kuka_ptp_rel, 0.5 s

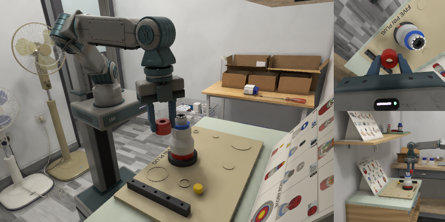R joints 51 58 68 69 128 -84 -141, 646 -208 161, 1 0 -100, 50 87 0, 42. Torso joints 535. Camera 980 -553 394, -63 68 -38, 75 66 -6

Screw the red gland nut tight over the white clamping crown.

PTP_REL {A1 -3.44, A2 -0.13, A3 5.78, A4 1.93, A5 -1.93, A6 -3.51, A7 -21.63}
GRIP(31.5)
